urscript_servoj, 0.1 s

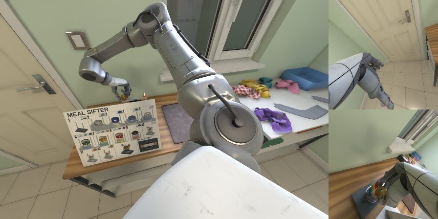R joints 103 54 -114 80 -88 93 -41, 636 -330 205, 0 0 -100, -17 -99 0, 24, tips 14 24 134, 26 64 136, 7 64 136, -11 43 71. L joints 14 81 20 132 80 -94 42, 489 449 372, 0 0 -100, -100 0 0, 104, tips 9 10 133, 25 -112 135, 6 -113 135, -11 -113 131. Torso joints 706. Base. Head -51 45. Camera 105 -63 627, 44 -55 -71, -78 -62 0
servoj([1.7968, 0.9487, -1.9913, 1.3962, -1.5337, 1.6251, -0.7199]) # right
rq_move(195) # right
set_thumb([0.014, 0.024, 0.134]) # right
set_index([0.026, 0.064, 0.136]) # right
set_middle([0.007, 0.064, 0.136]) # right
set_ring([-0.011, 0.043, 0.071]) # right
servoj([0.2435, 1.4134, 0.3536, 2.3108, 1.3933, -1.6431, 0.7382]) # left
rq_move(0) # left
set_thumb([0.009, 0.010, 0.133]) # left
set_index([0.025, -0.112, 0.135]) # left
set_middle([0.006, -0.113, 0.135]) # left
set_ring([-0.011, -0.113, 0.131]) # left
set_torso([0.706])
set_base([0.000, 0.000, 0.0000])
set_head([-0.8982, 0.7865])

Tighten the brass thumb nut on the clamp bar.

servoj([1.7332, 0.8888, -1.9715, 1.1823, -1.3415, 1.7732, -0.4692]) # right
rq_move(237) # right
set_thumb([0.015, 0.040, 0.131]) # right
set_index([0.025, 0.060, 0.134]) # right
set_middle([0.007, 0.057, 0.133]) # right
set_ring([-0.011, 0.043, 0.068]) # right
servoj([0.2449, 1.4140, 0.3517, 2.3105, 1.3934, -1.6427, 0.7387]) # left
set_base([0.000, 0.000, -0.0002])
set_head([-0.8954, 0.7862])
